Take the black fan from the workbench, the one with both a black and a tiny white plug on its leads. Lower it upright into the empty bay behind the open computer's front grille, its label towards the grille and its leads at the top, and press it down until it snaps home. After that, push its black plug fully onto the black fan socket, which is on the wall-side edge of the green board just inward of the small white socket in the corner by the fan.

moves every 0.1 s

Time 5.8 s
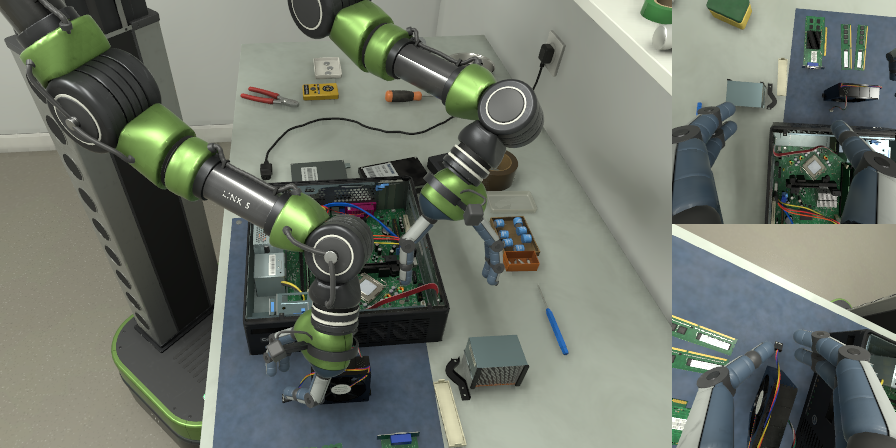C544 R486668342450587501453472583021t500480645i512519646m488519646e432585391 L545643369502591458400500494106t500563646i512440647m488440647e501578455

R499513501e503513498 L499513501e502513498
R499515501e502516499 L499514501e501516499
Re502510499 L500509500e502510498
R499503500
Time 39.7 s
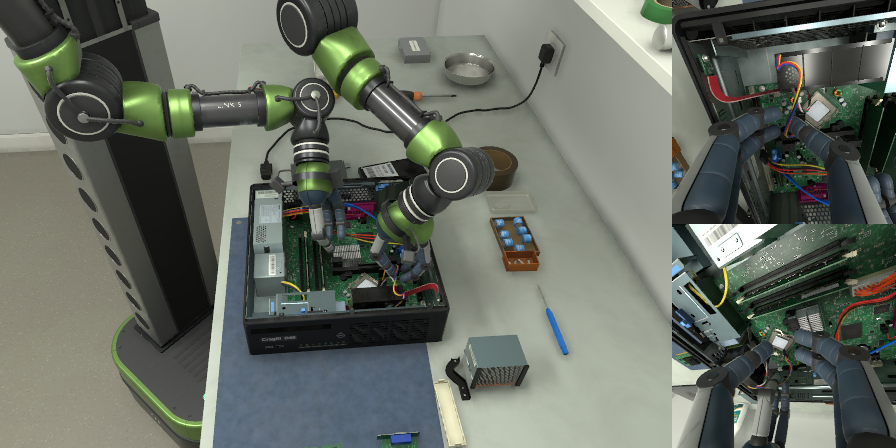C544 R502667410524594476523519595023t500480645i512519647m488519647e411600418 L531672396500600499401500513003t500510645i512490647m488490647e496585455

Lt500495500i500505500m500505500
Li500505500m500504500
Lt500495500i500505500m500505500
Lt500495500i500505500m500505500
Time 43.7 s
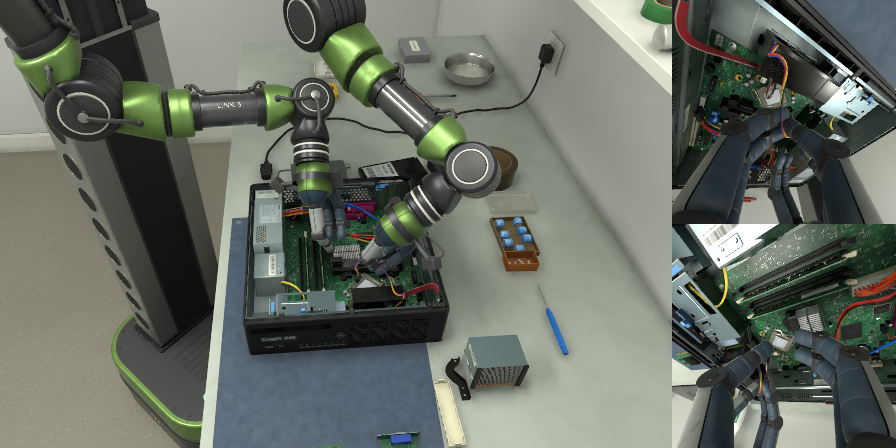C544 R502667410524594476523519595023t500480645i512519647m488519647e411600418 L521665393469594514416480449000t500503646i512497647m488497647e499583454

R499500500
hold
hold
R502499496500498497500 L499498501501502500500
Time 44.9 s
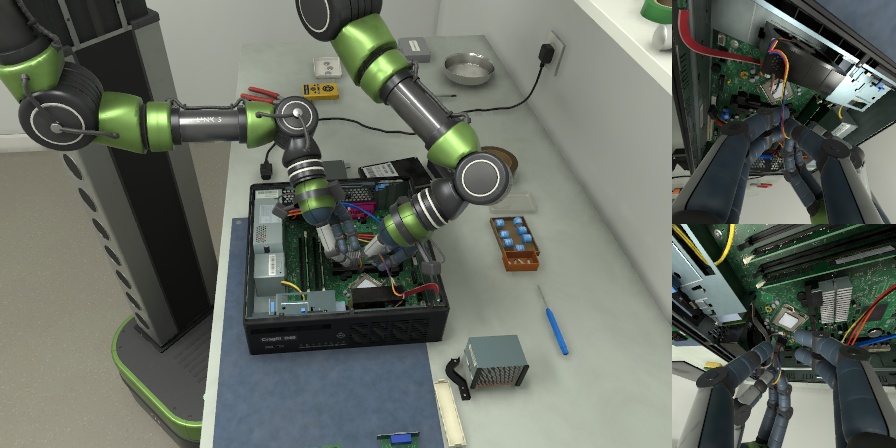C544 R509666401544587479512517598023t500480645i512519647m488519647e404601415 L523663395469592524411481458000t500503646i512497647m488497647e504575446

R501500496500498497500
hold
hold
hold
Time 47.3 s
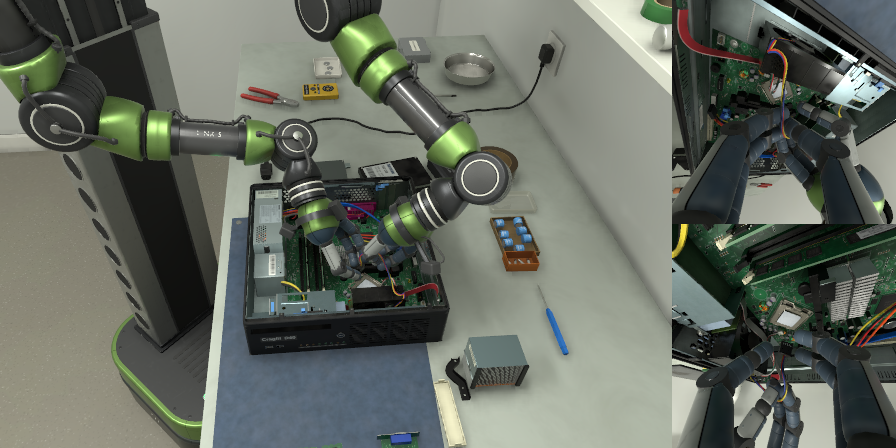C544 R513672399554582482517510598023t500480645i512519647m488519647e405601414 L522663395469592524411481458000t500503646i512497647m488497647e504575446

Rt500504500i500495500m500494500
hold
Rt500504500i500495500m500494500
Rt500504500i500495500m500495500
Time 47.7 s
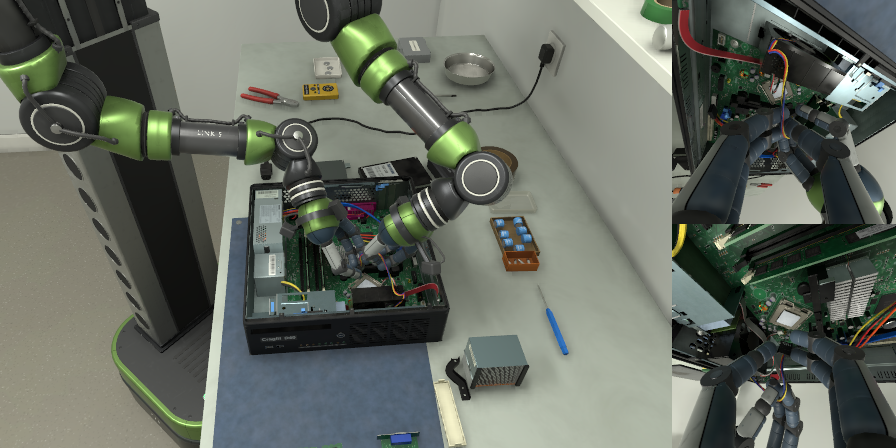C544 R513672399554582482517510598014t500484645i512515647m488514647e405601414 L522663395469592524411481458000t500503646i512497647m488497647e504575446

Rt500504500i500496500
Rt500501499i500498499m500498499
Rt500504498i500497498m500495498
Rt500505498i500496498m500494497
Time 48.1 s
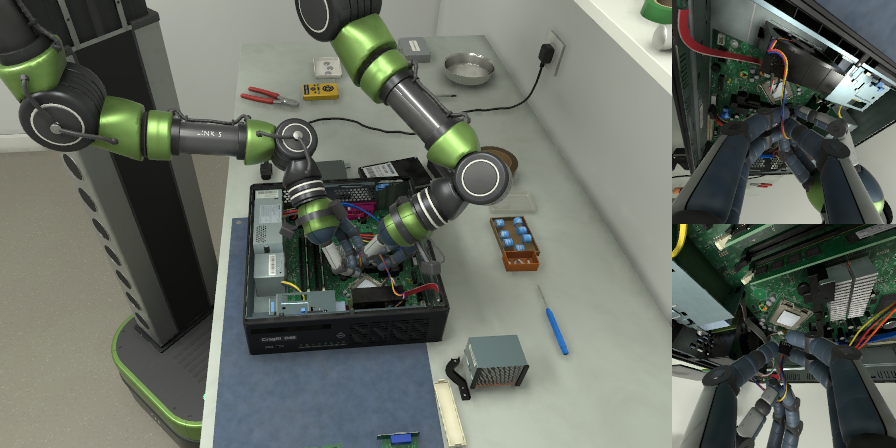C544 R513672399554582482517510598008t500486644i512511645m488512647e405601414 L522663395469592524411481458000t500503646i512497647m488497647e504575446

Rm500495498
Rm500495498
hold
Rm500494498
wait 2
Lt500493496i500505497m500505497
Lt500503499i500497499m500497499
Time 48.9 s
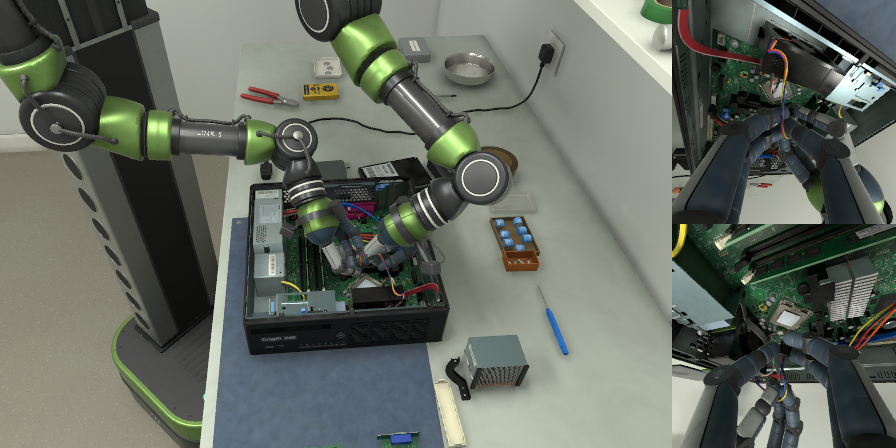C544 R513672399554582482517510598006t500487644i512508645m488512647e405601414 L522663395469592524411481458000t500503645i512497647m488497647e504575446

Lt500513500i500487500m500487500
Lt500516500i500485500m500485500
hold
hold
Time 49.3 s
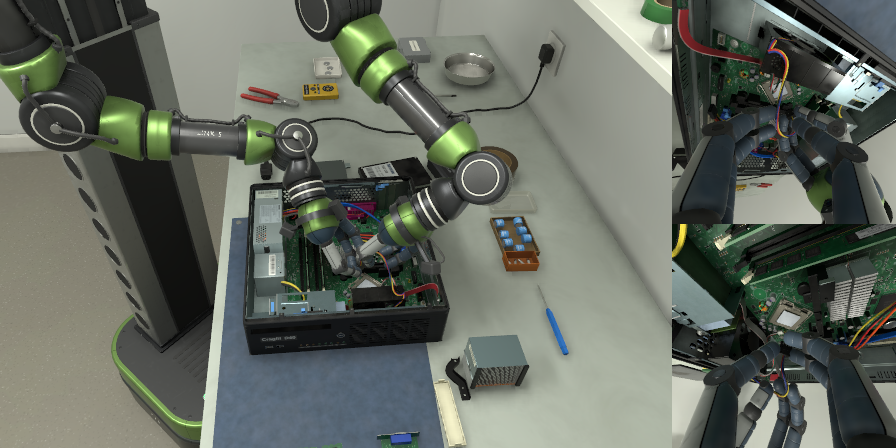C544 R513672399554582482517510598006t500487644i512508645m488512647e405601414 L522663395469592524411481458019t500518645i512483647m488483646e504575446

Li500497500
hold
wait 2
L499496501
L499491500
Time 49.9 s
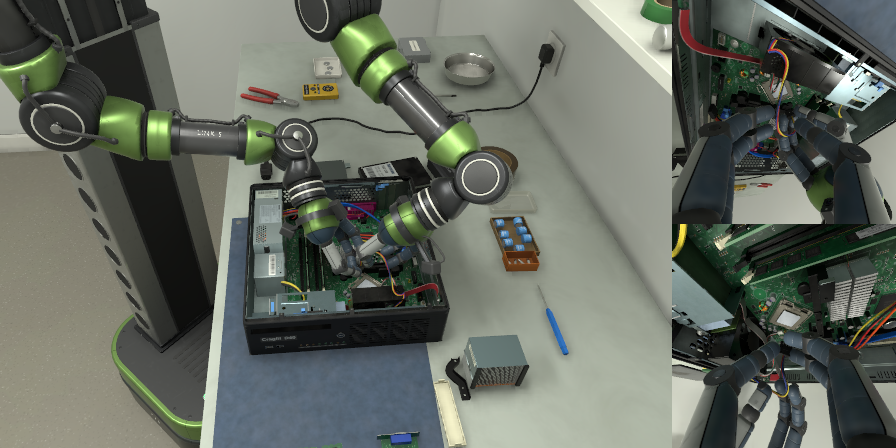C544 R513672399554582482517510598006t500487644i512508645m488512647e405601414 L522662395469592524411481458022t500520645i512481647m488481646e504575446

L499487500
L500484499
L499484499
L500484499
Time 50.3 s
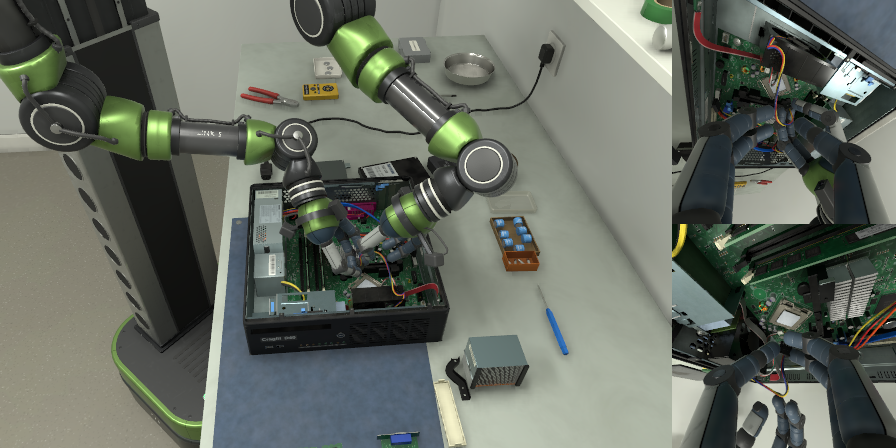C544 R513672399554582482517510598006t500487644i512508645m488512647e405601414 L523657394469592524411481458022t500520645i512481647m488481646e502578449

L499487500
hold
hold
hold
hold
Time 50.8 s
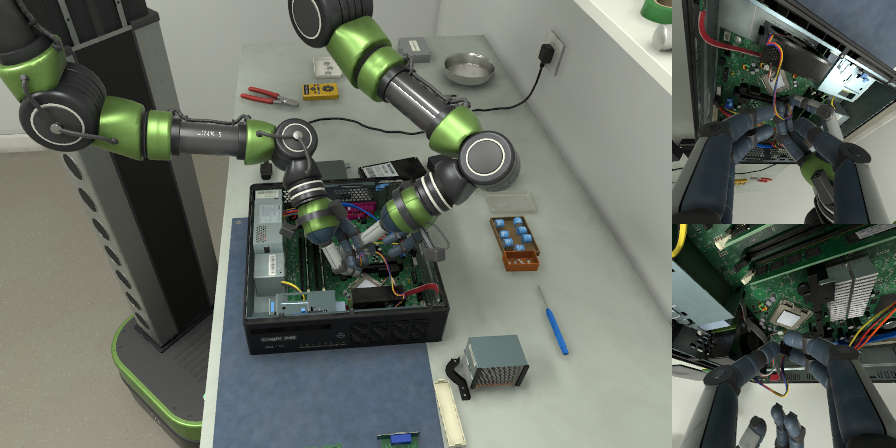C544 R513672399554583482517510598006t500487644i512508645m488512647e405601414 L523655394469592524411481458022t500520645i512481647m488481646e501579449

L511496498494503495500
L522494495489506491500
L531492494485507487500
R500499501 L532492494484508487500
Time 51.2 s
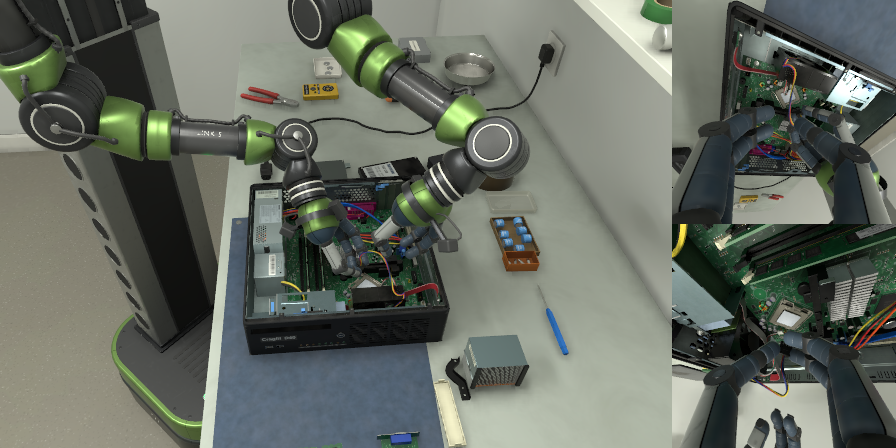C544 R513672399554582482517510598006t500487644i512508645m488512647e405601414 L531653392480597513407486466022t500520645i512481647m488481646e501581451

R504498502499496502500 L533492495484508486500
R508498503498493505500 L533491494484508486500
R511497504497490507500 L535491495484507486500
R513497504497489508500 L536490497485507486500
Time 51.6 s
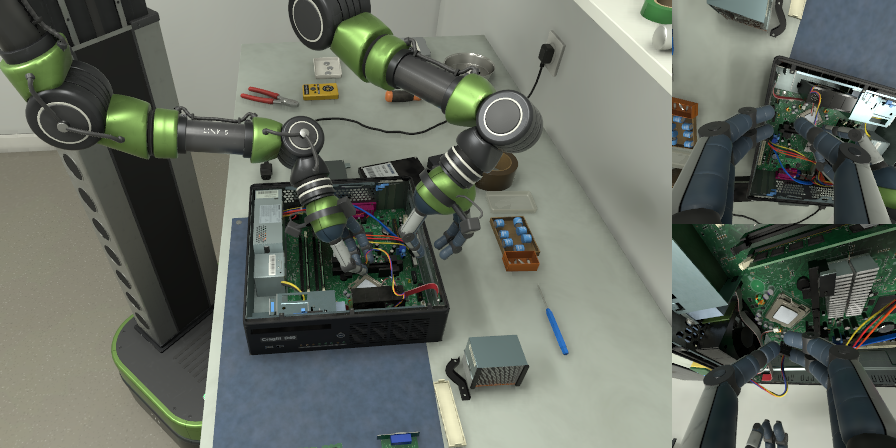C544 R516672400550585485508513599006t500487644i512508645m488512647e407601414 L544651389497600495403496477022t500520645i512481647m488481646e501583456

R513498504497489508500 L539489498485508486500
R514498503497489508500 L540489498484508486500
R514498502497489507500 L540489498484508486500
R514499501497488506500 L540489499484507486500
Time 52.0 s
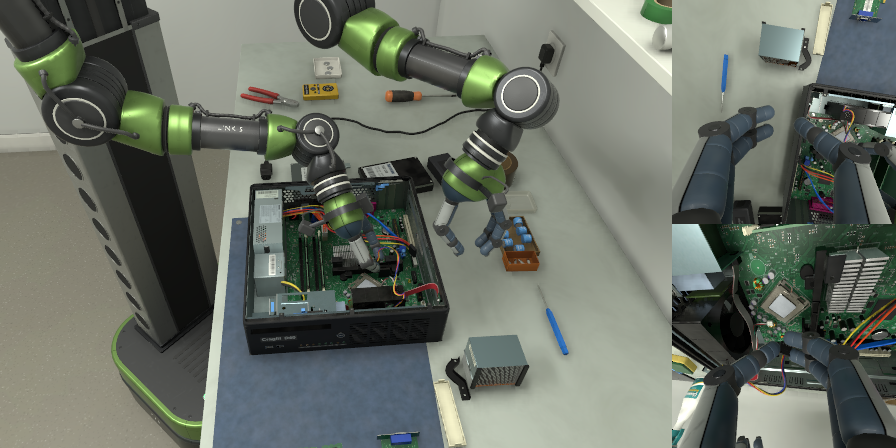C544 R521672401544589488493517598006t500487644i512508645m488512647e413600415 L559647388512596475401509486022t500520645i512481647m488481646e503584459

R514499500497488505500 L540488499485507486500
R515500499496487505500 L537489499485507487500
R516500499496487505500 L526492499490505491500
R515501499496488504500
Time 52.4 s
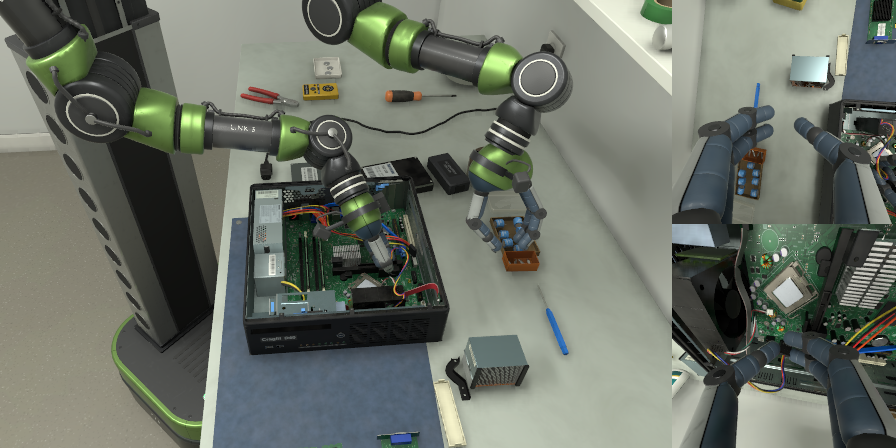C544 R527672401539591490477520595006t500487644i512508645m488512647e418598415 L571644387522589459403520491022t500520645i512481647m488481646e506584462

R510500500498492503500
hold
R499499500500499500500
hold
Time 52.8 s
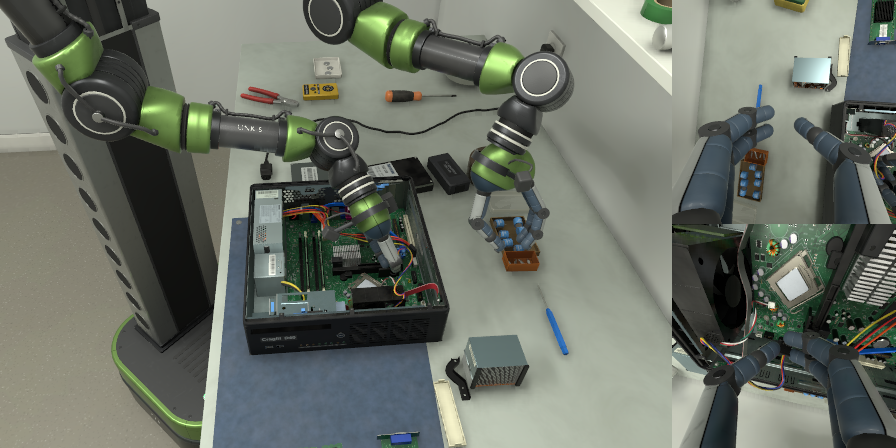C544 R529672401538592491471521594006t500487644i512508645m488512647e421597415 L571644387523588459403521491022t500520645i512481647m488481646e506584463

hold
R499499500
hold
R502500499499498500500
R508501497499494501500
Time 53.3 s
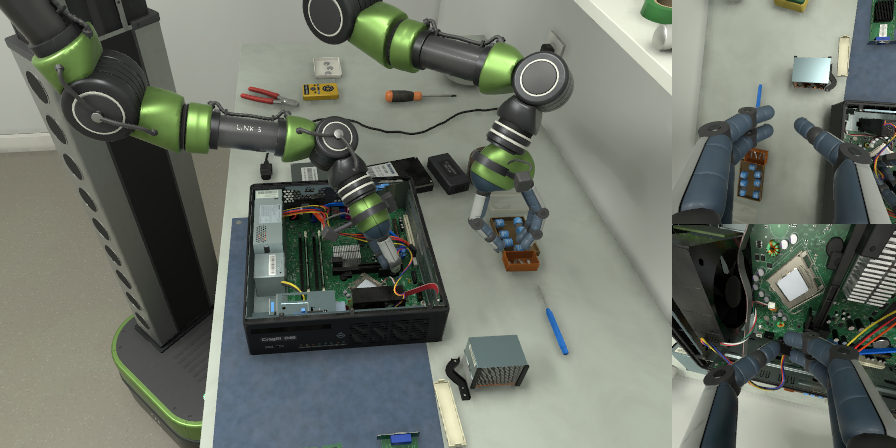C544 R529672401538592491471521594006t500487644i512508645m488512647e421597415 L571644387523588459403521491022t500520645i512481647m488481646e506584463

R513502495498490502500
R515502495498488502500
R514503495497487502500
R512504495497487502500
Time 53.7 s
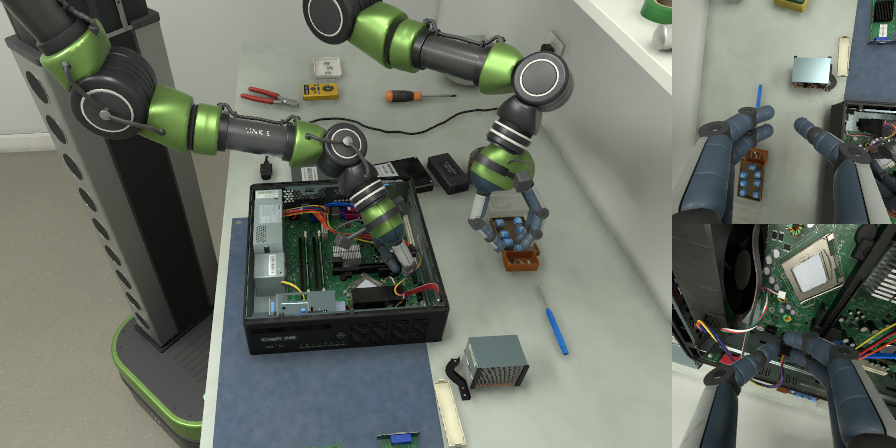C544 R534674399537593494458523588006t500487644i512508645m488512647e425595414 L571644387523588459403521491022t500520645i512481647m488481646e506584462

R511504495496487501500
R509505495496487501500
R506505496497490501500
R504502497498494500500
